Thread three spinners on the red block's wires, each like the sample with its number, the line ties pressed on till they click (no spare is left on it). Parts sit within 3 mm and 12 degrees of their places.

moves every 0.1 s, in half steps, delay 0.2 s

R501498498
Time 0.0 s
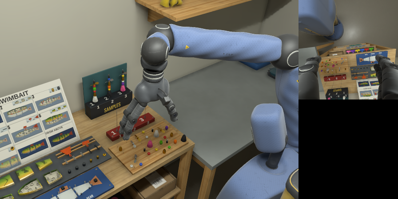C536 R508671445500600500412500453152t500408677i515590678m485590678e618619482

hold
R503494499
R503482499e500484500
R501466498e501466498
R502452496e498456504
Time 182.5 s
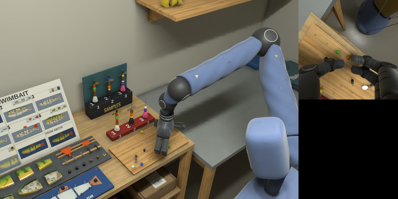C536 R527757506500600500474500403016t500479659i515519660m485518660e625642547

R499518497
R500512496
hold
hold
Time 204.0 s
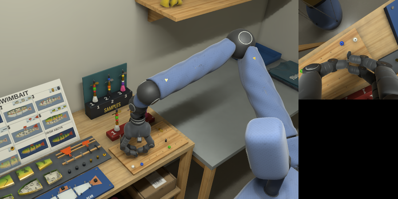C536 R497754498499600500400499491002t500486658i515511660m485510660e597640536

R506458564501444498500
R505458565503436499500
R506458564502430501500e527470482
R508458564500426500500t500503499i500497498e525468477
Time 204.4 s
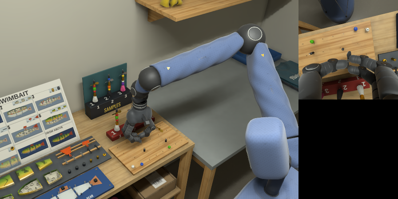C536 R499745511500600500410500456002t500486658i515511660m485510660e604633534

R508458564501422498500e518466473
R505460561503420499500e513468470
R506460559502420501500e511468470
R508460560502422501500e508470466
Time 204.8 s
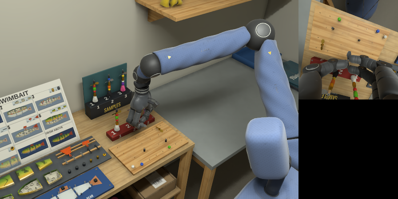C536 R501736526500600499447499415001t500487658i515511660m485510660e610626529

R507460562502420501500e504470466
R508462564503420499500e497472465
R507468566503424499500e492476467
R508476569502428501500e488484474
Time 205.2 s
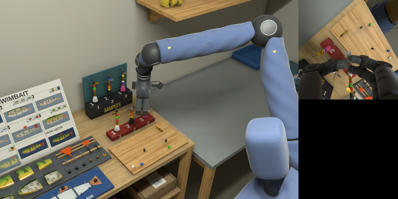C536 R502728539500600499504499400001t500487658i515511660m485510660e613619522

R507486566500436500500e491500496
R507494557502442501500e492516521
R504502540503452499500e496524531
R503506521503462499500e496524530
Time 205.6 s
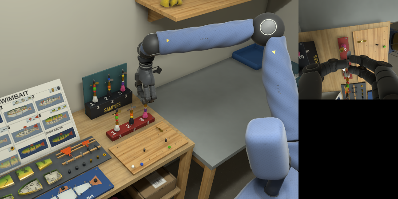C536 R504724554500600499552500415001t500487658i515511660m485510660e611615517

R501502507503476499500e497516519
R501498498
hold
hold
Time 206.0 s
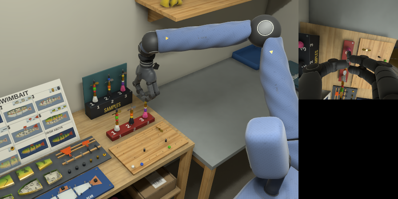C536 R505725559500600501571500430001t500487658i515511660m485510660e611619522

hold
R499502497
R500506496e500516518
R500508496e501522525
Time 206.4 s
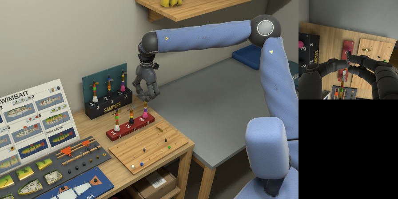C536 R505726559500600501571500429001t500487658i515511660m485510660e611619522

R501508498e501522525
R499506497
R500508496
R498504495
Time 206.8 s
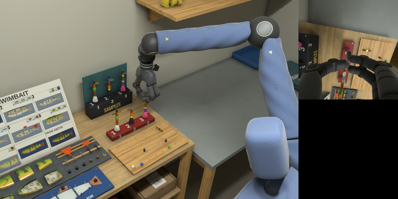C536 R505728559500600501571501429001t500487658i515511660m485510660e612622525

hold
hold
R499504497
R499510497
